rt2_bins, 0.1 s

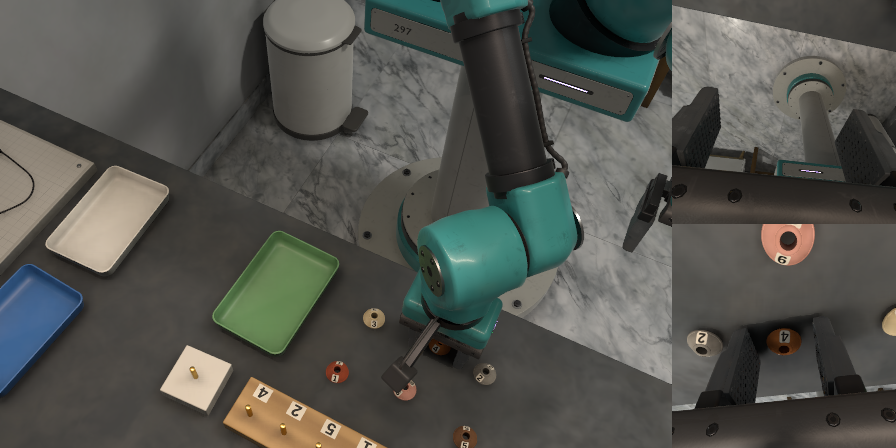R 672 115 18, 0 0 -100, 0 -100 0, 46. L 580 298 223, 0 0 -100, 0 -100 0, 94. Camera 1015 152 744, -50 -25 -83, -46 89 0

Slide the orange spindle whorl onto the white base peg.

0 128 128 127 128 128 128 202 128 128 128 128 128 128 0
